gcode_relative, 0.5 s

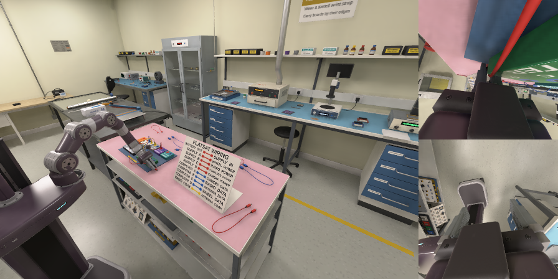R 309 -272 217, 0 0 -100, 0 -100 0, 94. L 243 589 23, 70 -8 -71, 10 99 -1, 12. Base. Camera 978 -208 773, -32 82 -47, 94 34 -3

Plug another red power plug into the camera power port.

T1 G91 G1 X-0.2 Y-0.4 Z0.0
T2 G91 G1 X12.0 Y-11.7 Z3.3 A0.0 B0.0 C0.0 S0.2
